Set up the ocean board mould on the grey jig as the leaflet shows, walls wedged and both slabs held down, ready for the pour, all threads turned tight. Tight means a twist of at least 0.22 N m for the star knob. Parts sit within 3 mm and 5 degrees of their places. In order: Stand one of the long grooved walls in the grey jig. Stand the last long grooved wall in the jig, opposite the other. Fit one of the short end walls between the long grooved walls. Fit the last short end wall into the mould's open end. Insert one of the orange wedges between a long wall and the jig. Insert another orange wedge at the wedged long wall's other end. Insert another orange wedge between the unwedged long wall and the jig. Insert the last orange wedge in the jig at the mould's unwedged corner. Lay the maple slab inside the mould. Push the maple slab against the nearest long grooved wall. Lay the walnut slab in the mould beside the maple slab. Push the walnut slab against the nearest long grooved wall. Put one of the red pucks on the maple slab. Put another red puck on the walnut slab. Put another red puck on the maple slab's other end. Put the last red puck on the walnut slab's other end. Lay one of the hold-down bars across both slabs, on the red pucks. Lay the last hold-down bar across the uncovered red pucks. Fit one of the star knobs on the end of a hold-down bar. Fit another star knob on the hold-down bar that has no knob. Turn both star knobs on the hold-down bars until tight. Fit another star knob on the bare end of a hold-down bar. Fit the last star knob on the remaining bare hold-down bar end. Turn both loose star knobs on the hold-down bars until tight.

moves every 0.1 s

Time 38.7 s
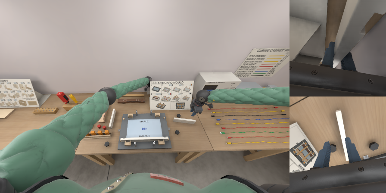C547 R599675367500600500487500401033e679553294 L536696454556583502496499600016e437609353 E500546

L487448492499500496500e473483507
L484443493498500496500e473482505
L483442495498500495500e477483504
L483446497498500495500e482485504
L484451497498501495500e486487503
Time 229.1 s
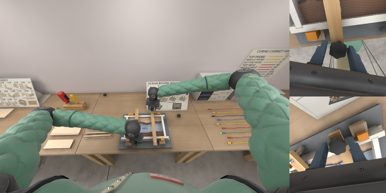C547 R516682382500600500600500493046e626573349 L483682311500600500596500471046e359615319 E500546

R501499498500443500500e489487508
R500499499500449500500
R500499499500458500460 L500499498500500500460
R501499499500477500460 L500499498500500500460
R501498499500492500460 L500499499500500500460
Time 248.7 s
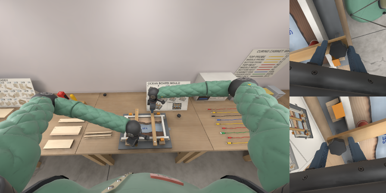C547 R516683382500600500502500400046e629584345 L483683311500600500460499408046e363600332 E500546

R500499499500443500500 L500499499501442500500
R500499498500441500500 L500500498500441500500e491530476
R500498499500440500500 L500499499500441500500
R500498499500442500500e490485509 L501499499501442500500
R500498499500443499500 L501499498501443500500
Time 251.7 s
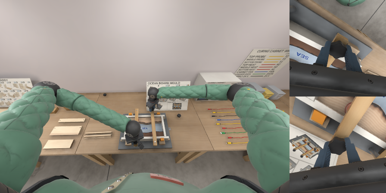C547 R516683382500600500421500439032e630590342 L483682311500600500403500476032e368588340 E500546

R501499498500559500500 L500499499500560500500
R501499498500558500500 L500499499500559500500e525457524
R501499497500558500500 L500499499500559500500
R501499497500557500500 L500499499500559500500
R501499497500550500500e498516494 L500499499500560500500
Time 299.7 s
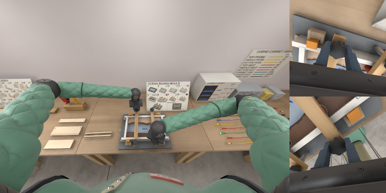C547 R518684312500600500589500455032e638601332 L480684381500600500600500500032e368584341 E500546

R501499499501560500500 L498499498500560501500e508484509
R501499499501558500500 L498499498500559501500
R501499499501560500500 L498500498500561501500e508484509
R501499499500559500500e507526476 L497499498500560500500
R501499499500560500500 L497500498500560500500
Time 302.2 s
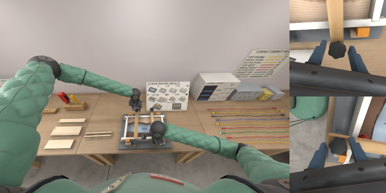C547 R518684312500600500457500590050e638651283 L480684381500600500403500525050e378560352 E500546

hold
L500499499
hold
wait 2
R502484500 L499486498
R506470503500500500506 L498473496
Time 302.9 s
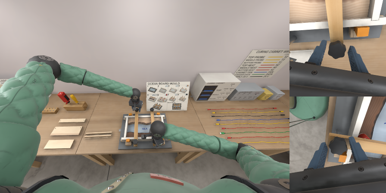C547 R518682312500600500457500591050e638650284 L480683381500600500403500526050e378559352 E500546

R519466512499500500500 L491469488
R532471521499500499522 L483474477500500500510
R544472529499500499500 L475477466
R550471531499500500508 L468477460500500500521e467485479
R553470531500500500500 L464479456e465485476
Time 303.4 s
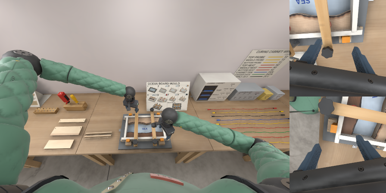C547 R533668322500600499457501590080e652636285 L472670370500600501403500526069e364550344 E500546

R554469529 L463479455499500500509e462487472
R549471524501500500500 L462481454e462491469
R539476518 L462481455e462493466
R523485510501500500500 L462481455e461491463
R507494503 L463482456e462496460
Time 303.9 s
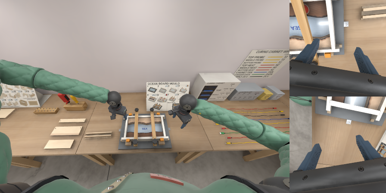C547 R558654336499600500457500590080e669617280 L451659345501600500403500526080e342544326 E500546

R500499500 L468485461e462509458
L474487468e466519459
L484493482e481516475
L494497493e493508491
hold
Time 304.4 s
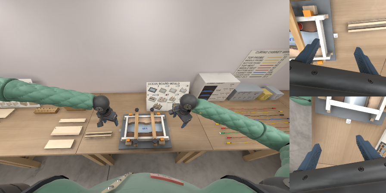C546 R559654337500600500457500590080e670617281 L441654333501600500403501526080e328549309 E500546

hold
hold
hold
R500498497
R500498497 L500499498
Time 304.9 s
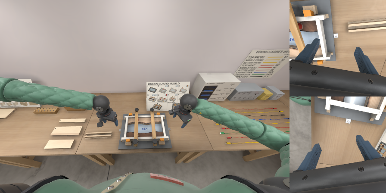C547 R558654337500600500457500590080e670617280 L441654333500600500403500526080e328549308 E500546

hold
hold
L501499499
hold
hold
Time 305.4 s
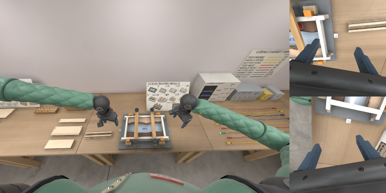C547 R559654337500600500457500590080e670617280 L441654333500600500403500526080e328549309 E500546

hold
hold
hold
hold
hold
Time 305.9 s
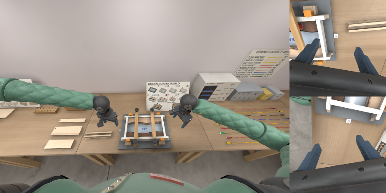C547 R559654336500600500457500590080e670617280 L441654333500600500403500526080e328549309 E500546

hold
hold
hold
hold
hold
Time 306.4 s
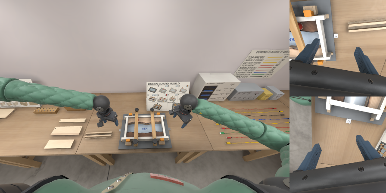C547 R559654336500600500457500590080e670617280 L441654333500600500403500526080e328549309 E500546

done
